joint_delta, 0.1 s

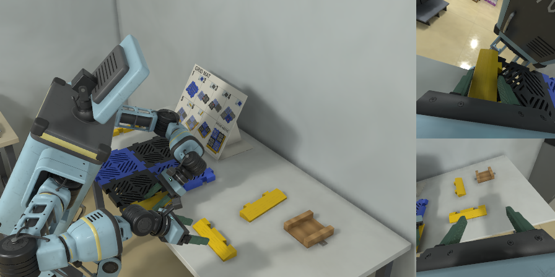R joints 92 104 -61 134 -94 31 12, 465 -369 987, 74 36 -57, 44 -90 0, 88. L joints 100 18 -86 95 -54 83 -73, 316 -26 840, -78 -31 -55, -47 86 19, 53. Torso joints 353. Base. Camera 442 -1507 1978, 5 86 -51, 100 -7 -3

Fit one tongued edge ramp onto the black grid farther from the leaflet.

L496501501498501501493494 B500500500
